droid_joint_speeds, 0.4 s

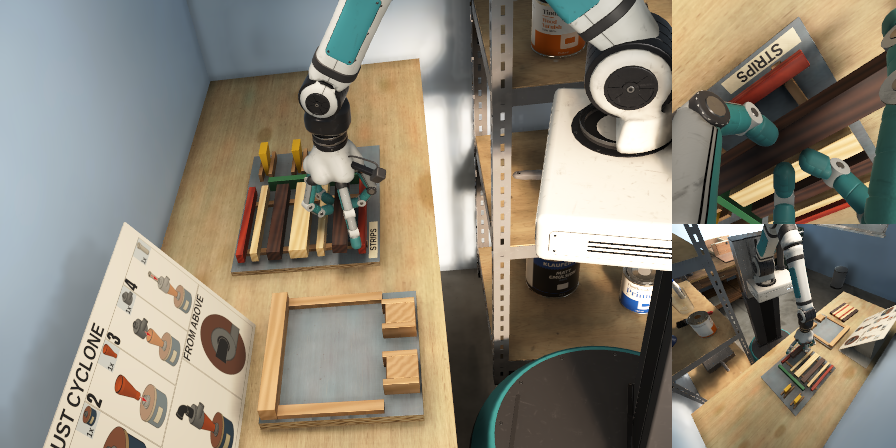R joints 0 33 118 -1 27 -13, 529 0 92, 5 -1 -100, 97 24 4, 25, tips 0 -21 133, 102 -33 138, 12 17 132, -12 17 133, -102 -33 138. Torso joints 715. Base. Camera 116 982 985, 30 -69 -66, -95 -28 -14

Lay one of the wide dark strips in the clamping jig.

[-0.53, -0.15, 0.31, -0.38, -0.32, 0.86, 0.93, 0.000, 0.000, 0.000, -0.005, 0.001, 0.003, 0.000, 0.000, 0.000, 0.000, 0.000, 0.000, 0.000, 0.000, 0.000, 0.000, 0.000, 0.000, 0.000]
